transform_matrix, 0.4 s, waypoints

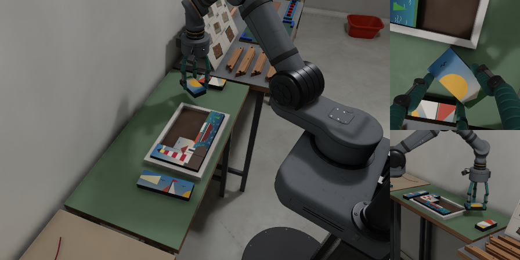R 623 -130 78, 1 0 -100, 34 94 0, 77. Base. Camera 57 612 756, 43 -56 -71, -80 -60 -1
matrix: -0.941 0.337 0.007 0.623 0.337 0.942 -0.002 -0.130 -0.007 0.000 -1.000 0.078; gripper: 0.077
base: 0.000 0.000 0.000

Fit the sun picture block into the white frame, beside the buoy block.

matrix: -0.420 0.908 0.003 0.599 0.908 0.420 -0.005 -0.098 -0.006 0.000 -1.000 0.078; gripper: 0.073
base: -0.001 0.000 0.000
